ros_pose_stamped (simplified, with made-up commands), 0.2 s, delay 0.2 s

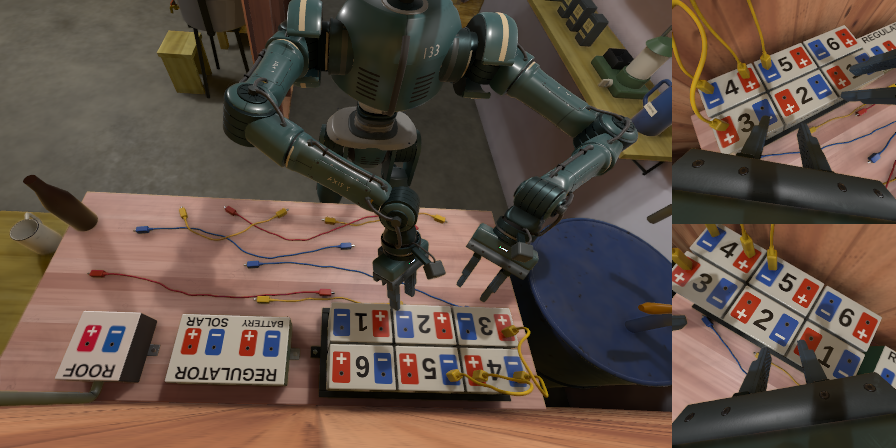R 587 15 233, 45 20 -87, 66 -73 17, 38. L 570 157 255, 52 -29 -80, -61 -78 -11, 40. Base. Camera 767 -153 836, -49 4 -87, -2 100 6
right_pose: {position: {x: 0.5867, y: 0.0152, z: 0.2332}, orientation: {x: -0.895, y: -0.365, z: -0.255, w: 0.007}}
right_gripper: {position: 0.0377}
left_pose: {position: {x: 0.5697, y: 0.1574, z: 0.2549}, orientation: {x: 0.892, y: -0.325, z: 0.310, w: 0.052}}
left_gripper: {position: 0.0396}
base: {forward: 0.0000, left: 0.0000, turn_left: 0.000}

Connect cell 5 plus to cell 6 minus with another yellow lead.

right_pose: {position: {x: 0.5775, y: -0.0514, z: 0.2157}, orientation: {x: -0.875, y: -0.453, z: -0.159, w: -0.063}}
left_pose: {position: {x: 0.5457, y: 0.1240, z: 0.2142}, orientation: {x: 0.874, y: -0.386, z: 0.293, w: 0.025}}
